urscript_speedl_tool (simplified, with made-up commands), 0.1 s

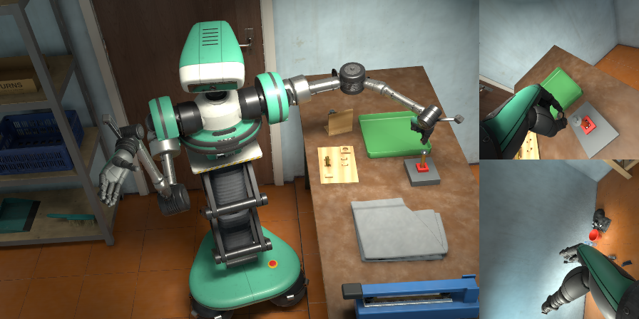R -427 1009 1064, 47 -17 -87, -78 39 -50, 96, tips 15 -12 123, 21 106 124, 4 106 125, -13 107 122, -28 104 102. L 563 1394 1593, 0 100 2, -14 2 -99, 5, tips 15 -33 124, 15 -63 126, 7 -45 62, -10 -43 56, -22 -42 51. Base. Camera 1574, -7 67 74, 100 10 0

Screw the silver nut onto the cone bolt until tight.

right: speedl(in_tool([0.000, 0.000, 0.000, 0.00, 0.00, 0.00]), a=5)
right: rq_move(0)
right: set_thumb([0.000, 0.000, 0.000])
right: set_index([0.000, 0.000, 0.000])
right: set_middle([0.000, 0.000, 0.000])
right: set_ring([0.000, 0.000, 0.000])
right: set_little([0.000, 0.000, 0.000])
left: speedl(in_tool([-0.003, 0.007, 0.052, -0.04, -0.01, 0.04]), a=5)
left: rq_move(255)
left: set_thumb([0.000, 0.000, 0.000])
left: set_index([0.000, 0.000, 0.000])
left: set_middle([0.000, 0.000, 0.000])
left: set_ring([0.000, 0.000, 0.000])
left: set_little([0.000, 0.000, 0.000])
set_base([0.000, 0.000, 0.00])
